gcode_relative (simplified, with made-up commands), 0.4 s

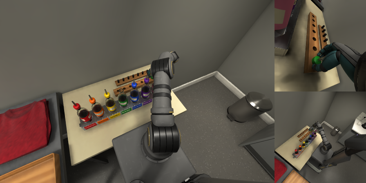R 503 -240 45, 0 0 -100, 57 82 0, 32, tips 13 16 105, 18 61 105, 4 61 105. Base. Camera 5 127 733, 51 -24 -83, -43 -90 0

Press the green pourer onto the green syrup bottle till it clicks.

G91 G1 X-0.2 Y-0.2 Z-1.0 A0.0 B0.0 C0.0 S17.6
M100 (thumb) 0.3 5.1 0.1
M100 (index) 0.0 -7.3 0.0
M100 (middle) 0.0 -6.3 0.0
